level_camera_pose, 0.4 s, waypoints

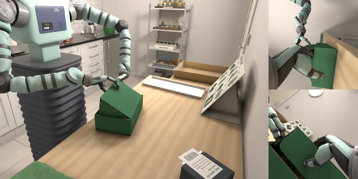R -96 387 849, 66 75 -2, 75 -66 -3, 46, tips 13 8 104, 18 68 106, 4 67 105. L -52 450 976, 36 64 -68, 54 46 71, 61, tips 13 -3 105, 16 -77 104, 3 -75 105. Base. Camera 528, 1 41 91, 100 -2 0
R476597462566575498575434497046t500500500i500500500m500500500 L487612494536564432554546571061t500500500i500500500m500500500 B500500500

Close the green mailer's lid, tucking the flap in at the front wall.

R475600462572569498569428498044t500501500i500499500 L487613494536564432554545571058i504506501m500501500
